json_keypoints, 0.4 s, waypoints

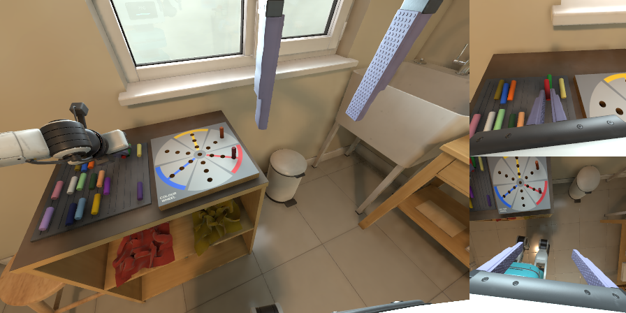R 342 -147 324, 0 0 -100, 0 -100 0, 128. L 621 304 48, 66 14 -74, 30 -95 8, 13. Base. Camera 150 -12 451, 70 -10 -71, -15 -99 0
{"right": {"points": [342.3, -146.6, 444.4, 342.3, -72.7, 324.4, 342.4, -220.7, 324.5]}, "left": {"points": [541.8, 286.9, 136.7, 625.6, 288.1, 49.2, 615.7, 319.9, 46.5]}, "base": [0.0, 0.0, 0.000]}

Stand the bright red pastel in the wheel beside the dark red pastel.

{"right": {"points": [342.5, -147.1, 444.0, 342.5, -73.1, 324.0, 342.5, -221.1, 324.0]}, "left": {"points": [554.4, 200.6, 207.7, 616.9, 185.9, 105.3, 595.5, 202.9, 94.0]}, "base": [-0.1, 0.0, 0.000]}
